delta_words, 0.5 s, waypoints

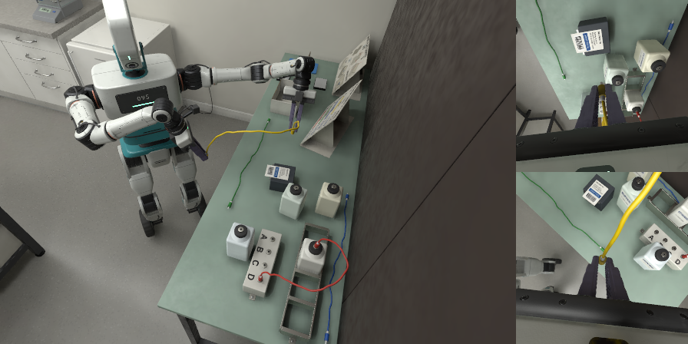R -166 858 812, 40 91 13, 32 0 -95, 14. L 192 859 986, -8 90 -42, 98 0 -20, 14. Base. Camera 1217, 4 76 65, 100 -5 0

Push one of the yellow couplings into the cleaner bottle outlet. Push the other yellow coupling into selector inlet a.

R right 1 away 1 tipaway 0 close 14 L right 0 tipaway 0 close 14 B579502536
